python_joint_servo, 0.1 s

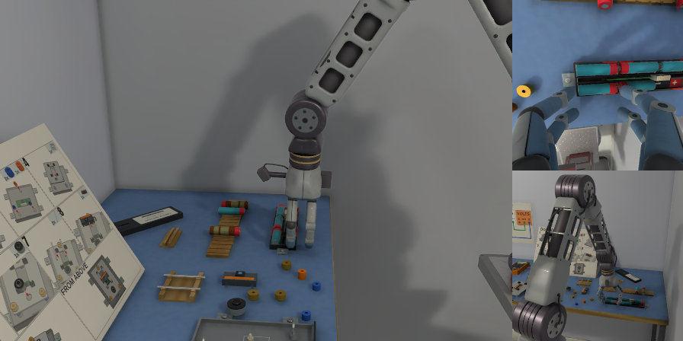R joints 17 26 122 -12 29 85, 749 -160 30, 3 -12 -99, -2 -99 12, 65, tips 18 -40 147, 18 41 147, -18 38 147, -18 -38 147. Torso joints 332. Base. Camera 745 833 492, 9 -94 -32, -100 -9 0
arm.servo_j([0.293, 0.449, 2.132, -0.215, 0.507, 1.479])
arm.gripper.move(0.065)
arm.move_thumb(0.018, -0.040, 0.147)
arm.move_index(0.018, 0.041, 0.147)
arm.move_middle(-0.018, 0.038, 0.147)
arm.move_ring(-0.018, -0.038, 0.147)
torso.move(0.332)
base.move(0.000, 0.000, 0.000)

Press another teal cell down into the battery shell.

arm.servo_j([0.293, 0.435, 2.129, -0.209, 0.523, 1.472])
arm.gripper.move(0.071)
arm.move_thumb(0.018, -0.044, 0.147)
arm.move_index(0.018, 0.043, 0.147)
arm.move_middle(-0.018, 0.042, 0.146)
arm.move_ring(-0.018, -0.042, 0.147)
